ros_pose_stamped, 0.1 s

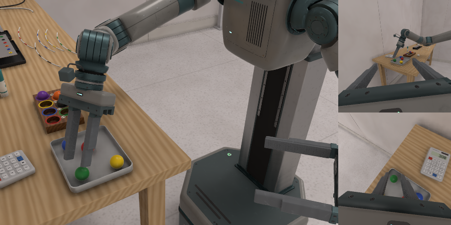R 734 121 71, 38 27 -88, 44 -89 -8, 43. L 470 442 171, 62 -78 -7, -78 -62 8, 128. Camera 868 733 608, -44 -70 -57, -85 53 1
right_pose: {position: {x: 0.7336, y: 0.1212, z: 0.0714}, orientation: {x: -0.947, y: -0.213, z: -0.222, w: 0.093}}
right_gripper: {position: 0.0434}
left_pose: {position: {x: 0.4705, y: 0.4418, z: 0.1715}, orientation: {x: 0.671, y: -0.291, z: 0.601, w: 0.323}}
left_gripper: {position: 0.1280}

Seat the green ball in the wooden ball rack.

right_pose: {position: {x: 0.7336, y: 0.1227, z: 0.0482}, orientation: {x: -0.947, y: -0.214, z: -0.222, w: 0.092}}
left_pose: {position: {x: 0.4707, y: 0.4418, z: 0.1714}, orientation: {x: 0.671, y: -0.292, z: 0.601, w: 0.322}}
